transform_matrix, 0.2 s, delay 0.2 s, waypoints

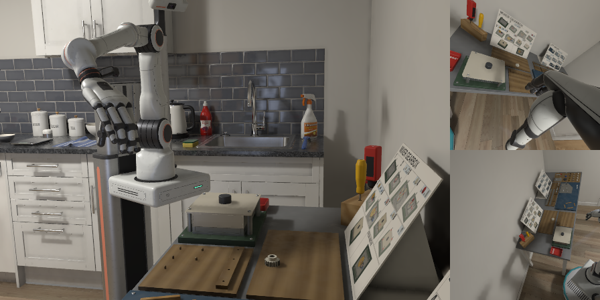R 350 -365 271, 0 0 -100, 100 0 0, 136, tips 21 -16 175, 30 148 177, 6 149 178, -18 150 173, -40 147 146. Base. Camera 1460 -1108 471, -67 72 -17, 74 68 -2
matrix: 0.001 1.000 -0.001 0.350 1.000 -0.001 0.000 -0.365 0.000 -0.001 -1.000 0.271; gripper: 0.136; thumb: 0.021 -0.016 0.175; index: 0.030 0.148 0.177; middle: 0.006 0.149 0.178; ring: -0.018 0.150 0.173; little: -0.040 0.147 0.146
base: 0.000 0.000 0.000

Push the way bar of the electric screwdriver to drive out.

matrix: 0.001 1.000 -0.001 0.350 1.000 -0.001 0.000 -0.365 0.000 -0.001 -1.000 0.303
